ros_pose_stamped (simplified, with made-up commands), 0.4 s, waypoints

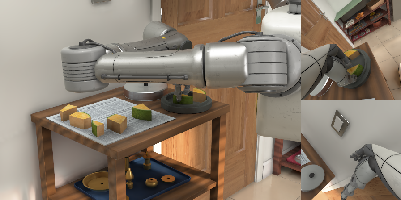R 585 -381 330, 0 0 -100, 100 0 0, 104, tips 9 -10 133, 25 112 135, 7 113 135, -11 113 131. L 413 -167 52, -1 -1 -100, 11 99 -1, 11, tips 15 -30 134, 17 -66 136, 7 -49 70, -11 -45 62. Camera -114 1210 546, 40 -86 -33, -91 -42 -1
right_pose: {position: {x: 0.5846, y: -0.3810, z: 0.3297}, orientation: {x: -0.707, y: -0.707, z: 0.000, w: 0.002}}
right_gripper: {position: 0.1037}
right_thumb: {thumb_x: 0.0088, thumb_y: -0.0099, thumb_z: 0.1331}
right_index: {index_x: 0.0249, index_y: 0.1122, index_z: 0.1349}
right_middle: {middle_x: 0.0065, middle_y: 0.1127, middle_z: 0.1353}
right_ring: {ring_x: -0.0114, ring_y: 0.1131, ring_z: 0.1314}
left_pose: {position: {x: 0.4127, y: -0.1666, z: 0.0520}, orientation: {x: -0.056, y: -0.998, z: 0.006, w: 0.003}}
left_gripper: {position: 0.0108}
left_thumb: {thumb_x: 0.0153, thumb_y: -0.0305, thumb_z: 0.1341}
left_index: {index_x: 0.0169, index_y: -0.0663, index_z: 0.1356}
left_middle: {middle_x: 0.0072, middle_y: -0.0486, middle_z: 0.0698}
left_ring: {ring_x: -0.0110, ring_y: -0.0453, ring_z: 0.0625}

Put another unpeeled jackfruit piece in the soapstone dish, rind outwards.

right_pose: {position: {x: 0.5844, y: -0.3808, z: 0.3298}, orientation: {x: -0.707, y: -0.708, z: 0.000, w: 0.001}}
left_pose: {position: {x: 0.4128, y: -0.1646, z: 0.0449}, orientation: {x: -0.056, y: -0.998, z: 0.007, w: 0.002}}
left_gripper: {position: 0.0000}
left_thumb: {thumb_x: 0.0162, thumb_y: -0.0384, thumb_z: 0.1322}
left_index: {index_x: 0.0179, index_y: -0.0584, index_z: 0.1335}
left_middle: {middle_x: 0.0072, middle_y: -0.0481, middle_z: 0.0700}
left_ring: {ring_x: -0.0110, ring_y: -0.0449, ring_z: 0.0627}
